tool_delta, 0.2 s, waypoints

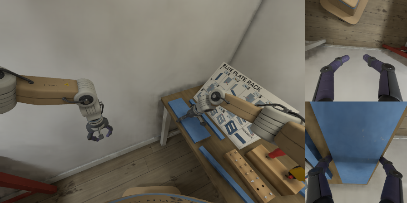R 221 659 447, -13 94 32, -92 0 -38, 122, tips 0 -69 146, 0 69 146. L -257 597 284, -9 99 -6, -85 -10 -52, 34, tips 0 26 145, 0 -25 147. Base. Camera 674, 0 75 66, 100 0 0

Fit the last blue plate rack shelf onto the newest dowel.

R500500500499500500489t500506500i500494500 L500500500500500500501t500500500i500500501 B500500500
